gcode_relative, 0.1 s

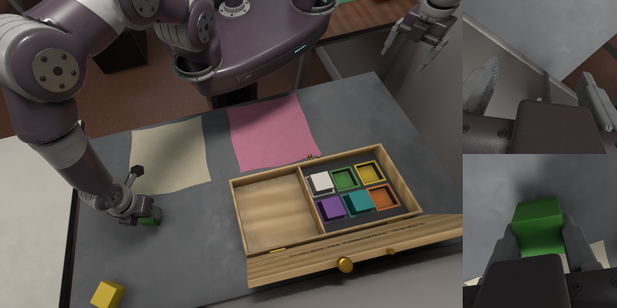R 232 -519 823, 0 1 -100, -54 -84 -1, 50. L 304 325 977, 0 0 -100, -99 -16 0, 94. Base. Camera 530 -333 1475, -44 17 -88, 53 84 -10

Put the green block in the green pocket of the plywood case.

T1 G91 G1 X0.6 Y0.0 Z12.3 A0.0 B0.0 C0.0 S39.7
